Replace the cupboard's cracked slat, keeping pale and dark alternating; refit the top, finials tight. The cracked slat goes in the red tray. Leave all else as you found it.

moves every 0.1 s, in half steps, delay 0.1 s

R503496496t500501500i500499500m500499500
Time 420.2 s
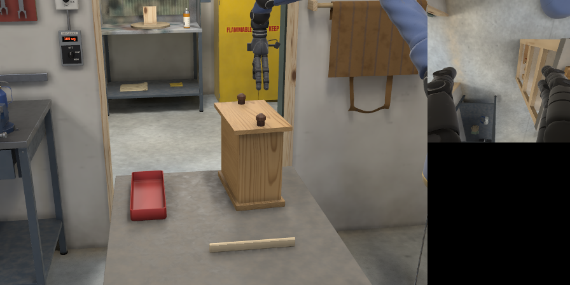C520 R544637805500600499509499400152t500408677i515590678m485590678e653527796

R503494486t500509500i500491500m500491500
R503492472t500512500i500488500m500488500
R505490454t500511499i500489499m500489499
R503488440t500508499i500490499m500490499
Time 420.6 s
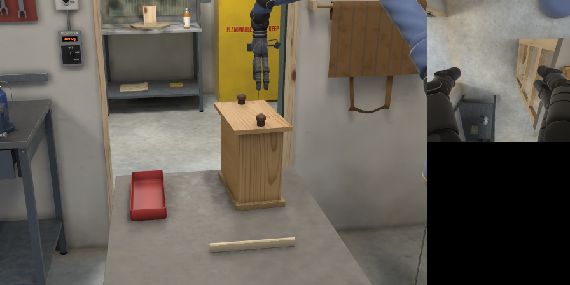C520 R544637801500600499508499400138t500419677i515579679m485579679e653527796

R503488442t500506500i500489500m500489500
R502490456t500506500i500488500m500488500
R503494474t500506500i500488500m500488500
R504496491t500507500i500488500m500488500
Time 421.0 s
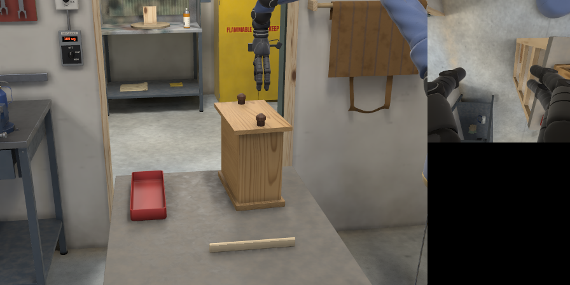C520 R544635790500600500508500400116t500427677i515566678m485566678e653525794

Rt500508500i500488500m500488500
Rt500509500i500488500m500488500
Rt500509500i500488500m500488500
Rt500509500i500488500m500488500
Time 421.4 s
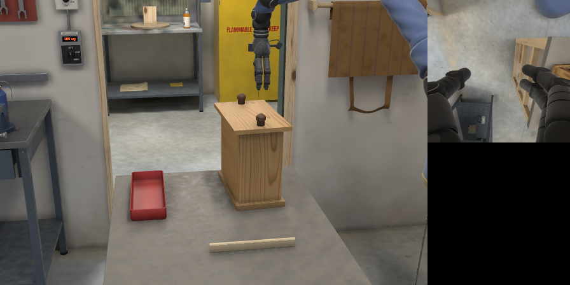C520 R544635790500600499508499400091t500437677i515551678m485551678e653525795

R503496496t500510500i500488500m500488500
R503494494t500510500i500488500m500488500
Rt500511500i500488500m500488500
R505494497t500512500i500490500m500490500
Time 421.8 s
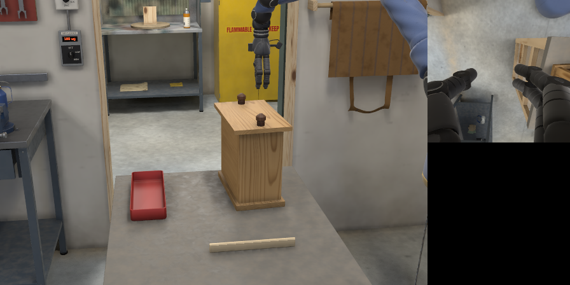C520 R544634789500600499509499400065t500449677i515537678m485537678e653525794

Rt500512500i500495500m500495500
Rt500512500i500497500m500497500
Rt500512500
Rt500504499i500494499m500494499
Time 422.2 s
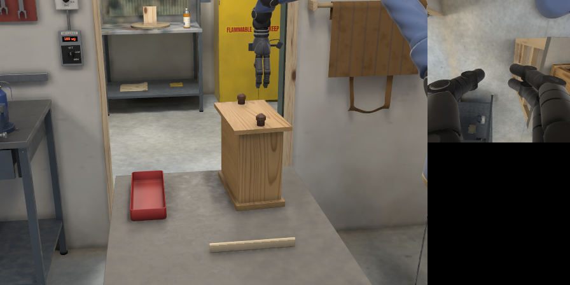C520 R544634789500600499509499400045t500462677i515529678m485529678e654525794

Rt500502500i500499500m500499500
R502492498t500505499i500497499m500497499
R502484498t500513497i500493498m500493498e494492501
R503472496t500502500i500502500m500502500e493478503
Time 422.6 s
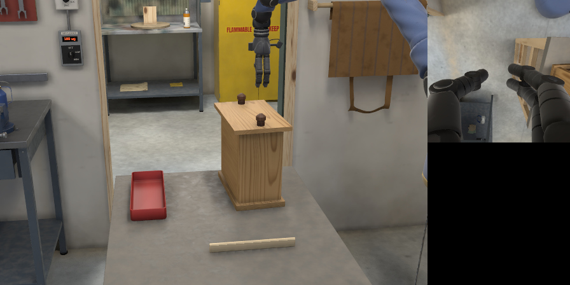C520 R544634789500600499509499400035t500469676i515526678m485526678e654524794

R503460496i500504501m500504501e493468503
R503452496e494464501
R502446498e494460499
R502448498e494460499
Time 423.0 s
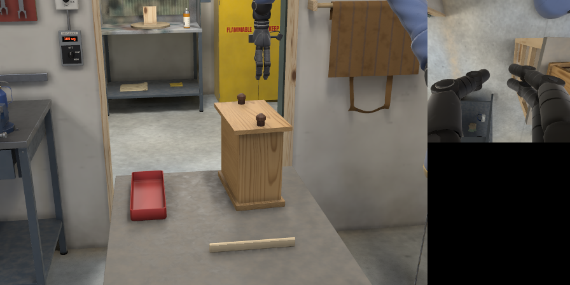C520 R544626789500600499509499400033t500472676i515527678m485527678e654517794

R502454498e494464501
R502458498e493466503
R502458498e493464503
R503456496e493464503
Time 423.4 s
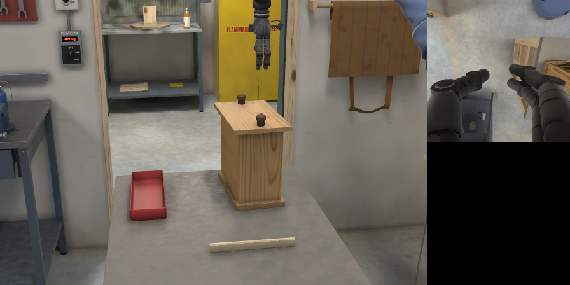C520 R544615790500600499508499400034t500471676i515528678m485528678e654507794

R503454496e494464501
R503458496e493466503
R502458498e493466503
R502456498e493464503
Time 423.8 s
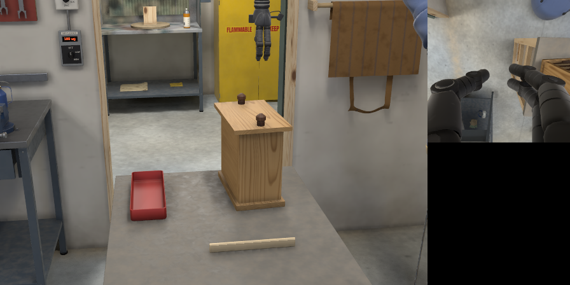C520 R544606789500600499509499400034t500471676i515528678m485528678e654498794

R503454496e493464503
R503454496e494462501
R503456496e494464501
R502458498e493466503
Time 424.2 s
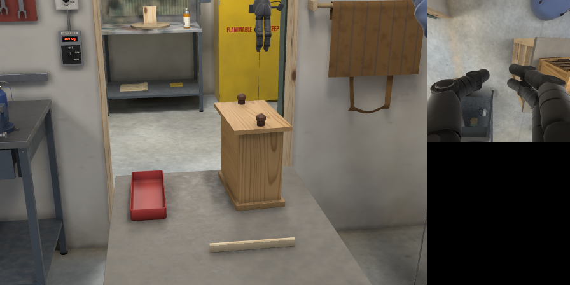C520 R544597789500600499509499400034t500471676i515528678m485528678e654489794

R504458499e493466503
R504462499e493468505
R503470496e491472506
R503482496e491484506
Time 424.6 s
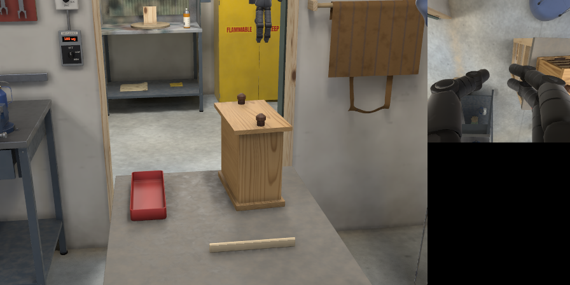C520 R544589790500600499509499400034t500471676i515528678m485528678e654480794

hold
hold
hold
hold
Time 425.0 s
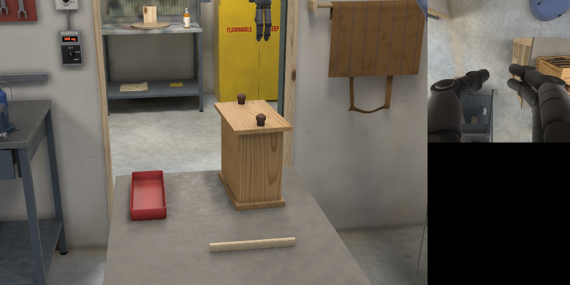C520 R544588790500600499509499400034t500471676i515528678m485528678e654478795

hold
B502503498
B509511489
B520522478
B529531469
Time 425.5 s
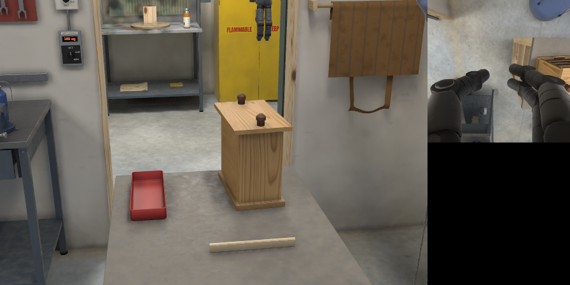C520 R546588790500600499507499400034t500471676i515528678m485528678e654478793

B533536464
B534537463
B529532468
B521524476
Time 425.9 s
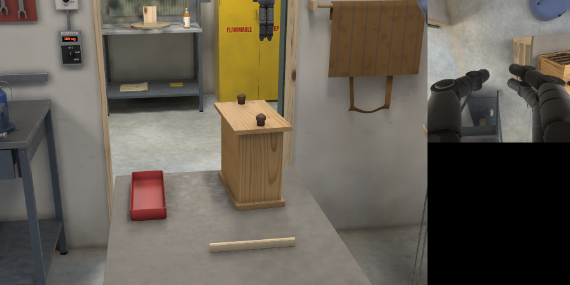C520 R548587789500600499497499400034t500471676i515528678m485528678e658477782

B511513487
hold
hold
hold
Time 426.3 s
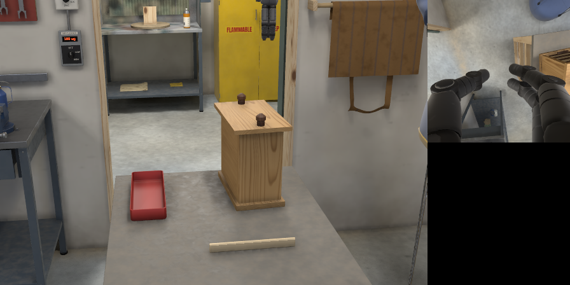C520 R551588791500600499492499400034t500471676i515528678m485528678e661478779

hold
R498496491
hold
R504496499
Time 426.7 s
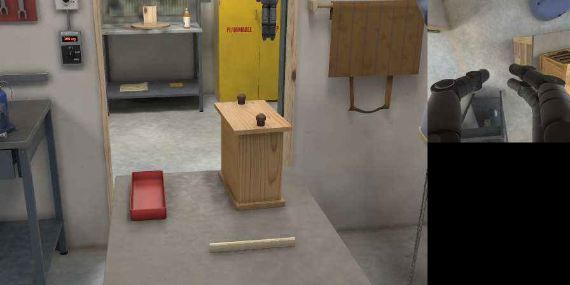C520 R551588791500600499492499400034t500471676i515528678m485528678e660478778

R506496501
R508496501500502502500
R506496499
R506496499498502502500
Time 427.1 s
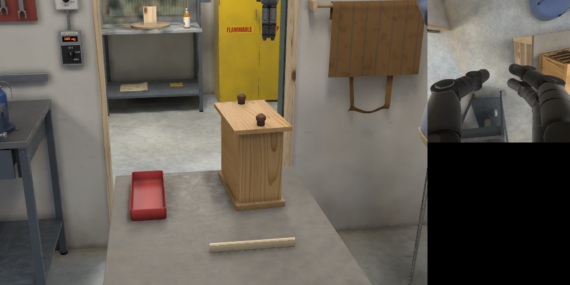C520 R552588792500600499492499400034t500471676i515528678m485528678e661478779

R506496501498502502500
R507498503500502502500
R507498503500504502500
R509496504497504504500
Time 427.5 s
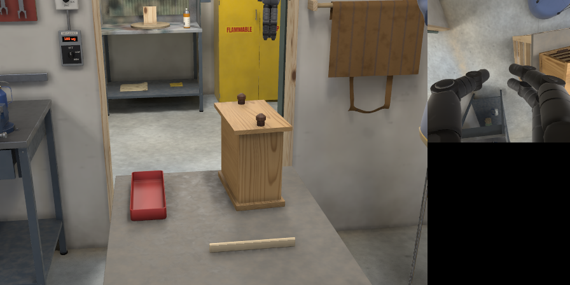C520 R553588793498600498490498401034t500471676i515528678m485528678e663479780

R511496504497504504500
R511498504497504504500e511510508
R509498506497504504500
R511500506497504504500
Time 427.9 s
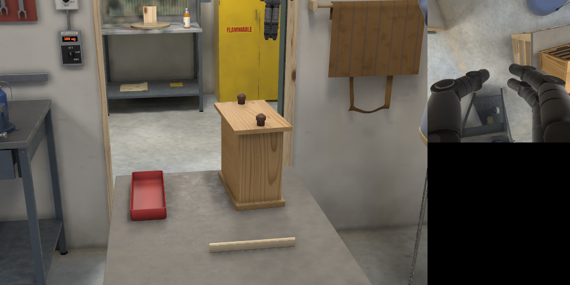C520 R554588794496600496487495401034t500471676i515528678m485528678e667481782

R511500506497506504500
R513500507497506504500
R513502505497506504500
R513502505495506505500
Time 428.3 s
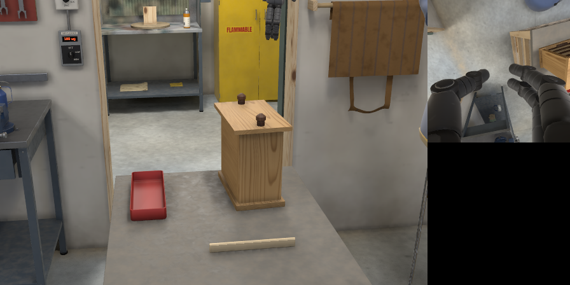C520 R556589796493600494483492402034t500471676i515528678m485528678e671484785

R513502507495506505500e521520516
R513504507495506505500e520518514
R512504502495506505500
R512504502495506505500
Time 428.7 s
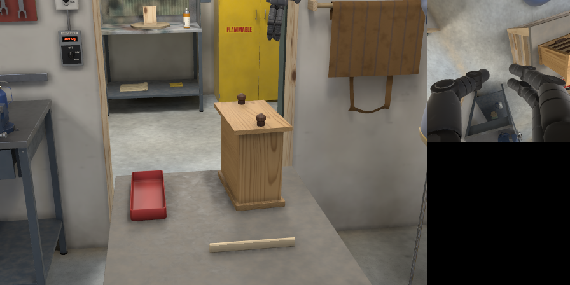C520 R558590798489599490479488403034t500471676i515528678m485528678e677488788

R511506504495506505500
R512508502493506505500
R510508500493508505500
R508508500493508507500e523534521
